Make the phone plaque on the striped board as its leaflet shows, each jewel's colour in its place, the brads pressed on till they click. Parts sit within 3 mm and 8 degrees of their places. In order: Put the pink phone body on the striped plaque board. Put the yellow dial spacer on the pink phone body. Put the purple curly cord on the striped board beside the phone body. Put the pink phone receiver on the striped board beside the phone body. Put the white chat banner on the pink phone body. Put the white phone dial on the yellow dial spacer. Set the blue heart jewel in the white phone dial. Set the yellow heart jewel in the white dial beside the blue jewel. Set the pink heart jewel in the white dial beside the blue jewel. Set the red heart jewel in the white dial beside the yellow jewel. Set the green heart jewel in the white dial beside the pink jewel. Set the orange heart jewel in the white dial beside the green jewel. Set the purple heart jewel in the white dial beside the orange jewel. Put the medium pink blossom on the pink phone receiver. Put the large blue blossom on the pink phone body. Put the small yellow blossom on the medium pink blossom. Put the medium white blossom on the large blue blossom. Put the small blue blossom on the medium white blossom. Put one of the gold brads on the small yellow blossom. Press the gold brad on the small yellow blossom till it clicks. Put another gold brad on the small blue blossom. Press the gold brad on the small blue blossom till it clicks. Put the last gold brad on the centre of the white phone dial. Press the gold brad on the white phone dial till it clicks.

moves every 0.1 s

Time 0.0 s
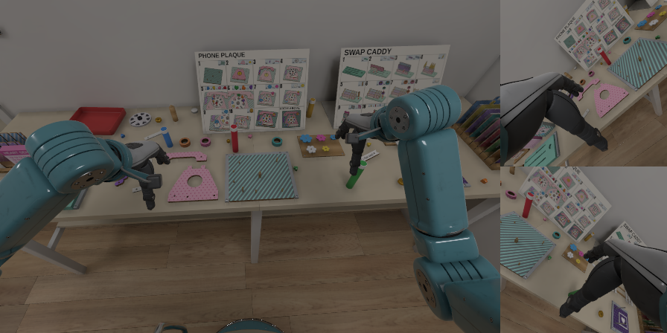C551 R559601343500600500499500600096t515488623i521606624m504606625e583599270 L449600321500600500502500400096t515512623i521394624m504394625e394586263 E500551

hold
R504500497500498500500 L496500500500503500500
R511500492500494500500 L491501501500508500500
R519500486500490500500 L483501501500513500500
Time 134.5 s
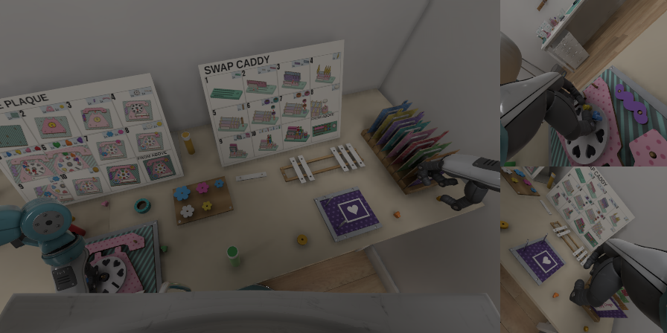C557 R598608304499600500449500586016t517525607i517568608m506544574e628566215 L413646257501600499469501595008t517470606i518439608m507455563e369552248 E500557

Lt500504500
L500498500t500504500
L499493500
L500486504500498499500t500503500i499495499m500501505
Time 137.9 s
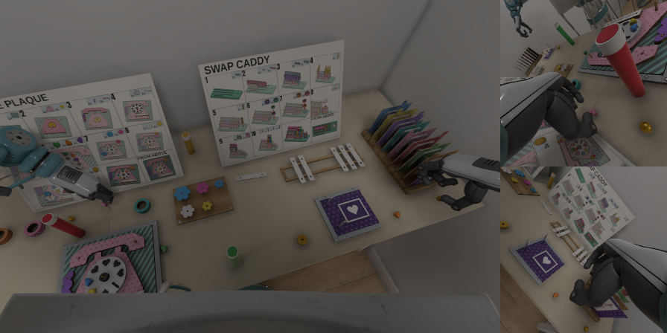C557 R598609304499600500449500586016t517525607i517568608m506544574e628566215 L396645313501600500402501521014t517473606i517433608m507457574e376558264 E500557

L500506500
L500506501
L500506500
L500506500
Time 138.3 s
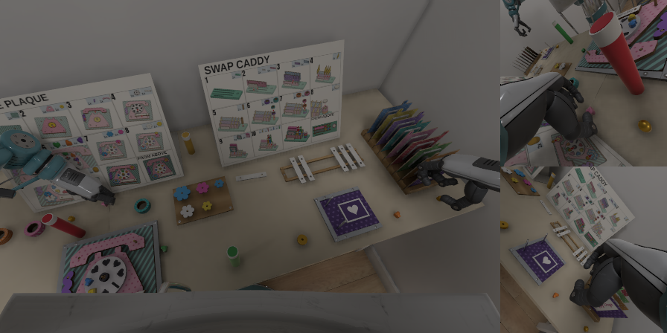C557 R598609304499600500449500586016t517525607i517568608m506544574e628566215 L396647313501600500402501521014t517473606i517433608m507457574e377560264 E500557

L500506500
L500505500
L500505500
L500505500
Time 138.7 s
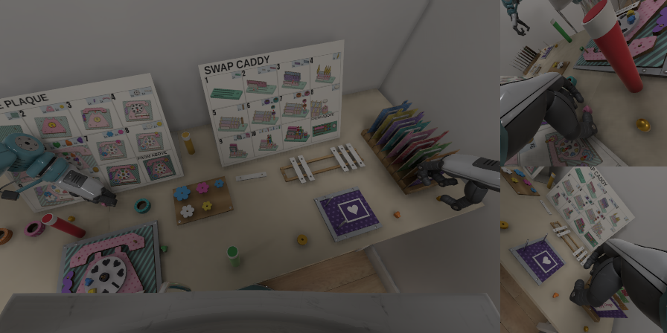C557 R598608304499600500449500586016t517525607i517568608m506544574e628566215 L396650313501600500402501521014t517473606i517433608m507457574e378561265 E500557

L500505500
L500504500
L500503500
hold
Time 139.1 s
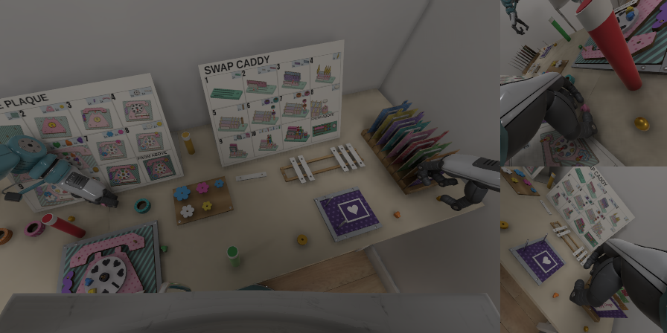C557 R598608304499600500449500586016t517525607i517568608m506544574e628566215 L396652313501600500402501521014t517473606i517433608m507457574e379563266 E500557

hold
hold
Lt500495500i500505500
hold
Li500505500
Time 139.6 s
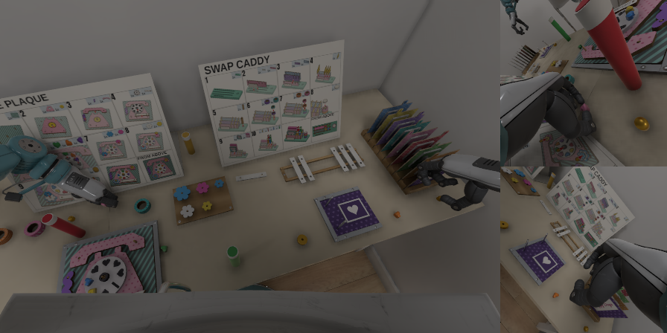C557 R598609304499600500449500586016t517525607i517568608m506544574e628566215 L396652313501600500402501521008t517470606i518437608m507457574e379563266 E500557

Lt500498500i500505500
Li500505500
Lt500498500i500505500
Li500501500
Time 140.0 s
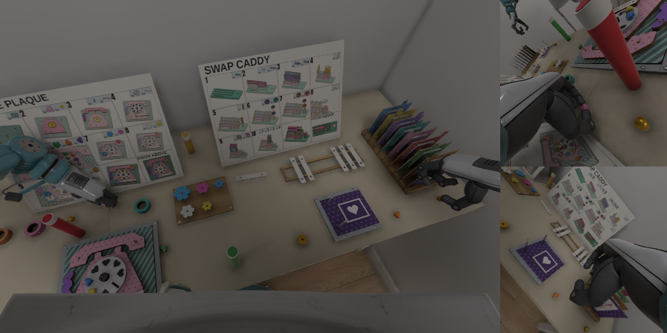C557 R598609304499600500449500586016t517525607i517568608m506544574e628566215 L396652313501600500402501521004t517468607i518442608m507457574e379563266 E500557

Lt500499499i500501499
Lt501498498i501503498m500500498
Lt501496498i501505497m500500497
Lm500500497
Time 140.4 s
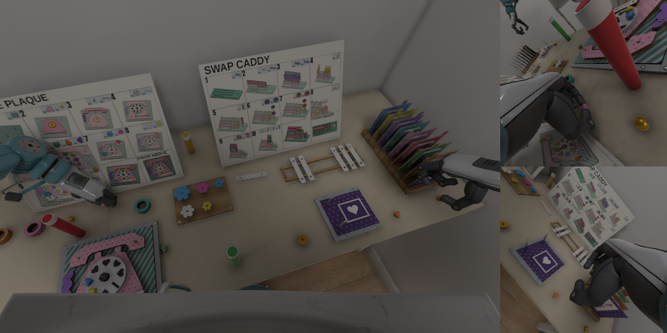C557 R598609304499600500449500586016t517525607i517568608m506544574e628566215 L396652313501600500402501521003t518467606i518442608m507456572e379563266 E500557

Lt500495498i501506497m500500497
Lm500500497
Li501507497m500500497
Lm500500497
